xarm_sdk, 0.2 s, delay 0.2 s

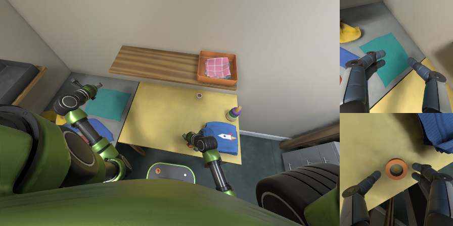R 320 -100 29, 6 -4 -100, -58 -81 0, 67, tips 0 -43 145, 12 42 147, -12 42 147. L 488 504 269, 59 40 -71, 70 -69 20, 47, tips 0 33 145, 12 -31 146, -12 -32 147. Base. Camera 95 9 869, 45 6 -89, 13 -99 0
right.set_servo_cartesian([320.2, -99.8, 28.7, 179.9, -4.0, -35.8])
right.set_gripper_position(454)
right.move_thumb(0.0, -42.9, 145.4)
right.move_index(11.5, 41.5, 146.6)
right.move_middle(-11.5, 41.5, 146.6)
left.set_servo_cartesian([488.0, 503.5, 269.4, 164.5, -42.7, 56.3])
left.set_gripper_position(317)
left.move_thumb(0.0, 32.7, 145.3)
left.move_index(11.5, -31.2, 146.3)
left.move_middle(-11.5, -31.7, 146.7)
base.move(0.0, 0.0, 0.0)

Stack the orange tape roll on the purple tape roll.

right.set_servo_cartesian([320.0, -99.6, 17.5, 179.9, -4.0, -35.8])
right.set_gripper_position(441)
right.move_thumb(0.0, -42.6, 145.4)
right.move_index(11.5, 41.1, 146.6)
right.move_middle(-11.5, 40.6, 146.6)
left.move_thumb(0.0, 32.9, 145.3)
left.move_index(11.5, -31.5, 146.3)
left.move_middle(-11.5, -31.3, 146.7)
